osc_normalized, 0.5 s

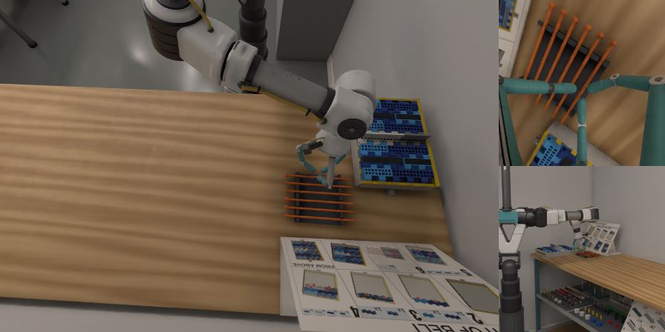R 568 -533 28, 14 -26 -96, -46 84 -29, 20, tips 0 -16 167, 14 8 167, -14 8 168. Base. Camera 511 -807 682, -19 28 -94, 84 55 0

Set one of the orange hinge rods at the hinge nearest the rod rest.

[0.003, 0.004, -0.151, 0.000, 0.000, 0.000, 0.77, 0.000, 0.000, 0.000, 0.000, 0.000, 0.000, 0.000, 0.000, 0.000, 0.000, 0.000, 0.000]
